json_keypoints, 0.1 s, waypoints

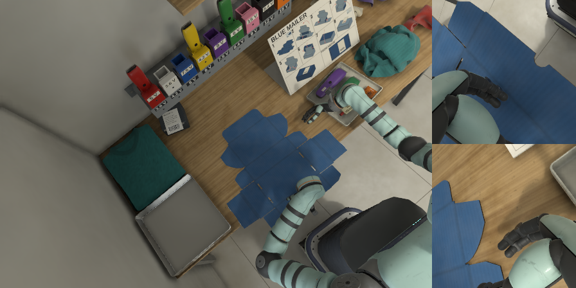R 589 -106 60, -8 96 -26, 61 -16 -78, 45, tips 13 11 104, 17 68 105, 4 68 105. L 383 134 53, 23 57 -79, -15 82 55, 65, tips 13 -1 104, 18 -78 105, 4 -78 105. Base. Camera 246 323 1268, 38 -5 -92, -56 -81 -19
{"right": {"points": [598.6, -221.1, 91.7, 569.9, -100.3, 85.5, 609.0, -110.8, 35.2], "thumb": [12.9, 10.8, 104.3], "index": [17.4, 68.1, 105.0], "middle": [3.6, 68.1, 105.4]}, "left": {"points": [356.3, 65.2, 146.9, 377.1, 168.8, 76.0, 389.8, 99.6, 29.1], "thumb": [12.9, -0.7, 104.3], "index": [17.8, -77.7, 105.4], "middle": [3.6, -78.2, 105.2]}, "base": [0.0, 0.0, 0.000]}

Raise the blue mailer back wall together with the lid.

{"right": {"points": [605.9, -220.6, 88.1, 576.7, -100.1, 80.5, 615.9, -110.9, 30.8], "thumb": [13.1, 10.6, 104.3], "index": [17.4, 67.9, 105.0], "middle": [3.7, 69.2, 105.4]}, "left": {"points": [363.5, 65.4, 144.2, 383.6, 168.7, 72.8, 396.9, 99.6, 26.4], "index": [17.8, -77.6, 105.4], "middle": [3.6, -77.5, 105.2]}, "base": [0.9, 0.0, 0.000]}
